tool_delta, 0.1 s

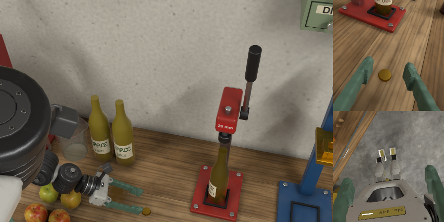R -191 434 255, 0 100 0, 50 0 -87, 124. L -104 1115 763, 85 53 3, 4 0 -100, 54. Camera 1183, 0 68 73, 100 1 0

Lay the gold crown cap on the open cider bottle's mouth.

R500500500 L499500504
